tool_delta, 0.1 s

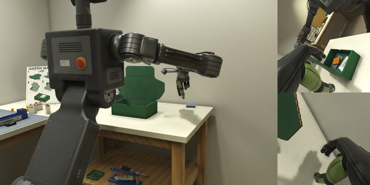R 247 279 1378, 16 99 3, 2 -3 100, 56, tips 15 12 124, 24 82 126, 6 82 126, -10 40 66, -21 39 59. L -181 157 1534, 35 91 -21, -37 34 87, 73, tips 14 -3 125, 24 -90 126, 7 -90 126, -10 -40 66, -22 -39 59. Base. Camera 1184, 0 18 98, 100 3 0

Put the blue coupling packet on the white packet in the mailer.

R476543508500497509499t500500501i500501500m500501500l500500500 L500500500500500500501t500500500m500500500r500500500l500500500 B500500500
